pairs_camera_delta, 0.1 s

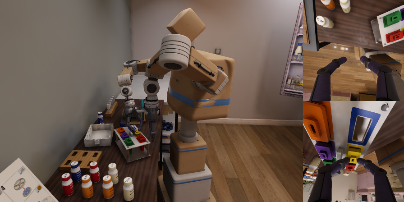R -88 170 1170, 26 96 -9, 82 -17 54, 17, tips 0 -17 145, 0 17 145. L 3 158 904, 1 94 35, -11 -35 93, 34, tips 0 26 146, 0 -25 146. Base. Camera 683, -1 -94 -35

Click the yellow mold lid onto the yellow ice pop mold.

R: position x=+0 y=-3 z=+0 rotation rx=+0.0 ry=-0.1 rz=+0.2 grip=+13 thumb thumb_x=+0 thumb_y=-7 thumb_z=+1 index index_x=+0 index_y=+7 index_z=+2 | L: position x=+0 y=+0 z=+0 rotation rx=-0.1 ry=+0.0 rz=+0.1 grip=+1 thumb thumb_x=+0 thumb_y=+0 thumb_z=+0 index index_x=+0 index_y=+1 index_z=-1 | base forward=+0 left=+0 turn_left=+0.0
